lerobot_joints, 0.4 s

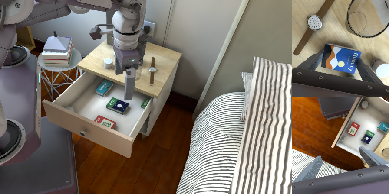R joints -15 20 89 0 71 15, 426 -88 375, 0 0 -100, 0 100 0, 110. L joints 10 66 47 0 67 83, 571 281 182, -1 0 -100, -100 -6 1, 95. Torso joints 260. Camera 282 -576 841, 30 63 -71, 94 -31 12
{"right_j1.pos": -15.2, "right_j2.pos": 19.8, "right_j3.pos": 88.9, "right_j4.pos": 0.0, "right_j5.pos": 71.2, "right_j6.pos": 15.2, "right_grip.pos": 100, "left_j1.pos": 10.3, "left_j2.pos": 66.3, "left_j3.pos": 46.8, "left_j4.pos": -0.2, "left_j5.pos": 67.1, "left_j6.pos": 83.0, "left_grip.pos": 87, "t1.pos": 259.9}

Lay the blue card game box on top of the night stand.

{"right_j1.pos": -15.2, "right_j2.pos": 19.8, "right_j3.pos": 88.9, "right_j4.pos": 0.0, "right_j5.pos": 71.2, "right_j6.pos": 15.2, "right_grip.pos": 100, "left_j1.pos": 10.3, "left_j2.pos": 66.7, "left_j3.pos": 47.2, "left_j4.pos": -0.2, "left_j5.pos": 66.1, "left_j6.pos": 83.0, "left_grip.pos": 85, "t1.pos": 259.9}
